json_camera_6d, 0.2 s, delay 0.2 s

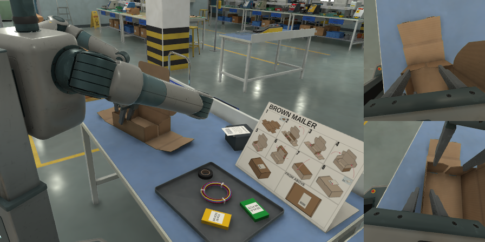R -289 -3 1413, -34 66 67, 70 -30 65, 36. L -310 -79 1518, -2 90 43, 71 -29 65, 95. Base. Camera 684, 1 -90 -43
{"right": {"position": [-0.289, -0.003, 1.413], "rotation": [-0.628, -0.691, 0.358, 0.701, -0.303, 0.646], "gripper": 0.036}, "left": {"position": [-0.310, -0.079, 1.518], "rotation": [-0.708, -0.315, 0.632, 0.706, -0.288, 0.647], "gripper": 0.095}, "base": [0.000, 0.000, 0.000]}

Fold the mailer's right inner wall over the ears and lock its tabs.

{"right": {"position": [-0.284, -0.036, 1.393], "rotation": [-0.743, -0.568, 0.354, 0.613, -0.366, 0.700], "gripper": 0.036}, "left": {"position": [-0.311, -0.069, 1.524], "rotation": [-0.707, -0.315, 0.634, 0.706, -0.267, 0.656], "gripper": 0.096}, "base": [0.000, 0.000, 0.000]}
